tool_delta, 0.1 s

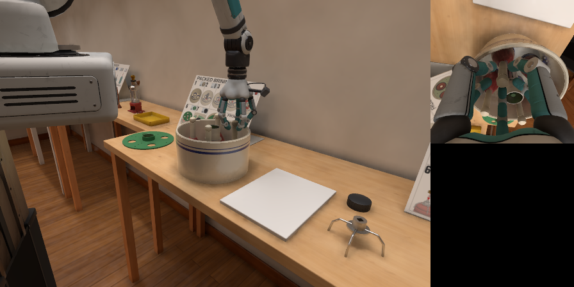R 71 241 801, 1 100 1, -100 1 -4, 42, tips 0 -29 147, 28 -9 147, 17 23 146, -17 24 146, -27 -9 147. Base. Camera 1269, 1 36 93, 100 -2 0

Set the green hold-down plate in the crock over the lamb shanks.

R496506471500500498519t500489500i510496500m507509500r493509500l489497500 B500500500
